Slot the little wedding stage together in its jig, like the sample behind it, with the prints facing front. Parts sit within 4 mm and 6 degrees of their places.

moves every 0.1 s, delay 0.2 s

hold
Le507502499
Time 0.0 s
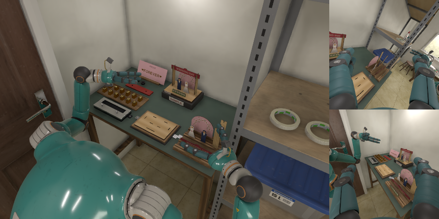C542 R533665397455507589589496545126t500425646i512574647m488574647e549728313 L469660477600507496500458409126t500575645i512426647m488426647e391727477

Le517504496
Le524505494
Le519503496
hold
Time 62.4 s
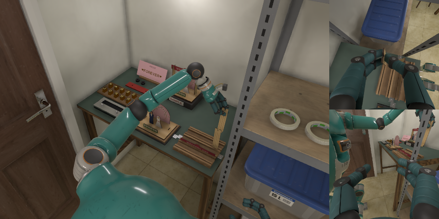C542 R566713354434510575575498566060t500461645i512538646m488538646e556755278 L563686458559579484468505406000t500507644i512493647m488493646e468680452

L459475517500483500500
L454485519500482500500
L452494520500482500500
L452498520500483500500
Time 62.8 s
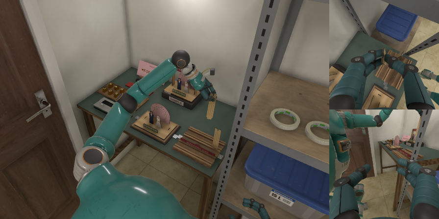C542 R566713354434510575575498566060t500461645i512538646m488538646e556755278 L546675466561579501494506400000t500507644i512493647m488493646e454677456

L452500520501483501500
L452501520501483501500
L452501520500483501500
L452500520500483500500e457497496
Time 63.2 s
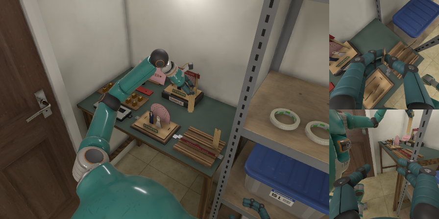C542 R566713354434510575575498566060t500461645i512538646m488538646e556755278 L524674475558579518521507402000t500507644i512493647m488493646e436678458

L452500520500483500500
L452500520501483501500
L453501520501483501500
L453503520500482500500
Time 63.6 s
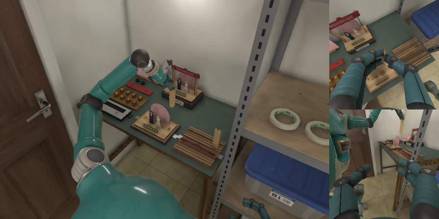C542 R566713354434510575575498566060t500461645i512538646m488538646e556755278 L502674484551579534546508411000t500507644i512493647m488493646e417677455

L454509520500482500500
L456517519501483501500
L463529516501483501500i500526485m500524486
L472538512500483500500
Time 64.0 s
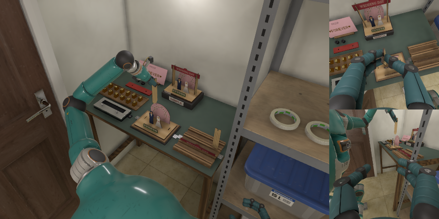C542 R566713354434510575575498566060t500461645i512538646m488538646e556755278 L482678493540579547568509427000t500507644i512493647m488493646e401676449

L484540507500484500500
L493537503501487501500
L498529501500491501500
L500520500500494500500
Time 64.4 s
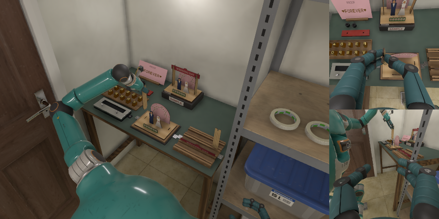C542 R566713354434510575575498566060t500461645i512538646m488538646e556755278 L473695497527579555583510445000t500507644i512493647m488493646e392679444

L501513500500496500500e500502500
L501508500
L500504500
hold
